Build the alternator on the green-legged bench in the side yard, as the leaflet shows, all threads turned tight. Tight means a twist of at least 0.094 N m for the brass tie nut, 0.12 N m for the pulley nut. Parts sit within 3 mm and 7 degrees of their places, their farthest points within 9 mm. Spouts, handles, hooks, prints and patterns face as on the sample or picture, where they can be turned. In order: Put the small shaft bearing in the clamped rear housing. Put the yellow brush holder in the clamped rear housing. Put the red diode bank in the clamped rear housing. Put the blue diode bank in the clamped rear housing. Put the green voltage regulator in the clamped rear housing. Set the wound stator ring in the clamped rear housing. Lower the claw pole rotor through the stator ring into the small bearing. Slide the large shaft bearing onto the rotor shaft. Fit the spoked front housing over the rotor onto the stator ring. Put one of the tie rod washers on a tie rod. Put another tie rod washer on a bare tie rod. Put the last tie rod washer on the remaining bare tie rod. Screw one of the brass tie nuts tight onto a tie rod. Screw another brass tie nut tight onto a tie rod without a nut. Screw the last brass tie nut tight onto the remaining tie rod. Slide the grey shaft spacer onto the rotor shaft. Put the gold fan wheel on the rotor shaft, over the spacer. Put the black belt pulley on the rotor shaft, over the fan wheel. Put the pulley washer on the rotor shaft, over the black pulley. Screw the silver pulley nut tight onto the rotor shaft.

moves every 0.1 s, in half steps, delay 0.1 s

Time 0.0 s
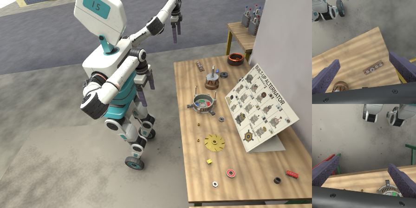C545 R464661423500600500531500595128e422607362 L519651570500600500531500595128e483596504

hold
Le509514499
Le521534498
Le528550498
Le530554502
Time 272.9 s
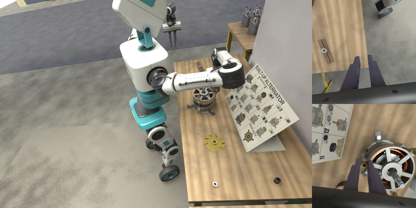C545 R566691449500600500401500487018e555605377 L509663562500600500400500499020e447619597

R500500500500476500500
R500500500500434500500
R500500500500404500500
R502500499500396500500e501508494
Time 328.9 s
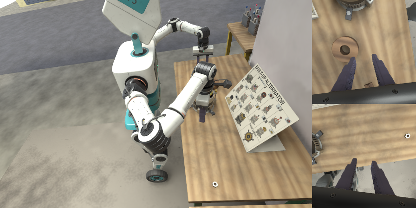C545 R530662377500600500467500405037e480612324 L555686504500600499402500518042e513625570

L516536603500486500500
L516538603500486500500
L516538603502486499500
L516540600502486499500
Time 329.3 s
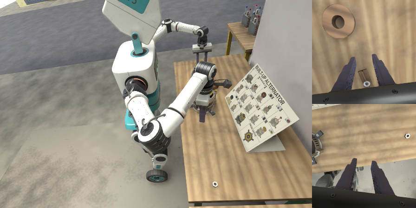C545 R530662377500600500467500405037e480612324 L558694527500600499400500508042e501629580

L515542598502486499500
L514546596500488500500
L515548591500488500500
L512544569502490499500
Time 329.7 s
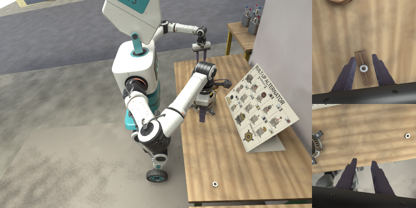C545 R530662377500600500467500405037e480612324 L561703549500600499400500497042e494632584

L506538542502492499500e498504501
L502522521e498498501
hold
hold
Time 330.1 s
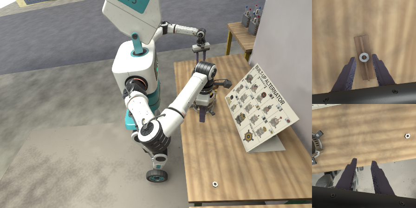C545 R530662377500600500467500405037e480612324 L563713563500600499400500490042e492633585

hold
L501514497
L499526498501500502500
L499526498
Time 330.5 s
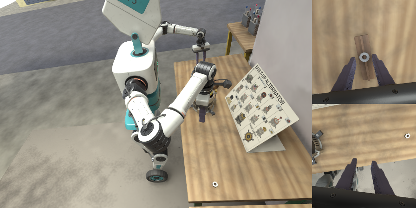C545 R530662377500600500467500405037e480612324 L563714563501600500400501490042e492633585

L500518500
hold
hold
L501500497500500500460
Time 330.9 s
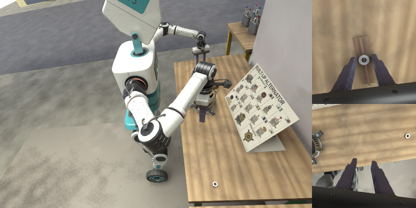C545 R530662377500600500467500405037e480612324 L563718563500600500400500490042e493634584

L500500500500500500460
L500500500500500500460
L500500500500500500468
hold
